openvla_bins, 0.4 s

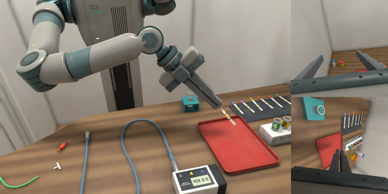R 202 16 622, 74 65 17, 66 -63 -42, 5. L 408 -271 528, 22 74 -64, -98 16 -16, 128. Camera 468, -8 -84 -54

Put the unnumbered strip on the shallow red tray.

137 149 126 81 90 128 0 128 128 128 128 128 128 255
